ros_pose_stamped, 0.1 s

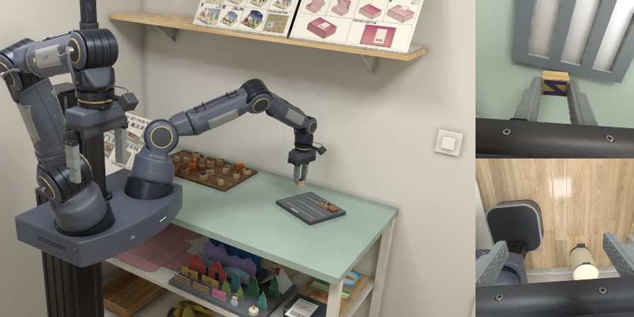R 387 -402 501, 0 0 -100, 0 -100 0, 110. L 357 694 84, 0 0 -100, -31 -95 0, 29. Base. Camera 1079 -1089 892, -46 81 -36, 86 51 5
right_pose: {position: {x: 0.3875, y: -0.4016, z: 0.5008}, orientation: {x: -1.000, y: 0.000, z: 0.001, w: 0.000}}
right_gripper: {position: 0.1100}
left_pose: {position: {x: 0.3573, y: 0.6944, z: 0.0838}, orientation: {x: -0.987, y: 0.158, z: 0.001, w: 0.000}}
left_gripper: {position: 0.0289}
base: {forward: 0.0000, left: 0.0000, turn_left: 0.000}

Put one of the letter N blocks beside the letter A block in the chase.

right_pose: {position: {x: 0.3875, y: -0.4014, z: 0.5008}, orientation: {x: -1.000, y: 0.000, z: 0.001, w: 0.000}}
left_pose: {position: {x: 0.4195, y: 0.6847, z: 0.0817}, orientation: {x: -0.980, y: 0.201, z: -0.003, w: 0.000}}
left_gripper: {position: 0.0211}
base: {forward: 0.0001, left: 0.0000, turn_left: 0.000}
